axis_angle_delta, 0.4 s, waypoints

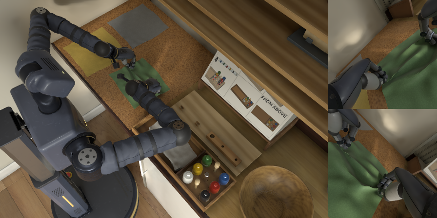R 482 60 14, 6 2 -100, 96 29 6, 0, tips 16 44 122, 24 54 125, 5 53 124, -10 43 56, -22 42 51. L 480 255 17, 7 0 -100, -100 5 -7, 0, tips 16 -47 123, 25 -53 126, 6 -46 123, -10 -41 60, -21 -41 53. Base. Camera 67 -691 1332, 27 42 -87, 84 -55 0

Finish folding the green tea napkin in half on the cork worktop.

right position: 0.0 0.0 0.0; thumb: 0.1 1.3 -0.5; index: -0.1 -0.7 -0.3; middle: 0.0 -0.5 -0.2; ring: 0.0 0.0 -0.1; little: 0.0 0.0 0.0
left position: -0.1 0.0 1.1; rotation: 0.02 -1.00 -0.01 1.6; gripper: 0.8; thumb: -0.1 1.3 0.1; index: 0.0 -0.5 -0.1; middle: 0.1 -1.3 0.2; ring: 0.0 0.0 0.3; little: 0.1 0.1 0.5
base: 0.0 0.0 0.0
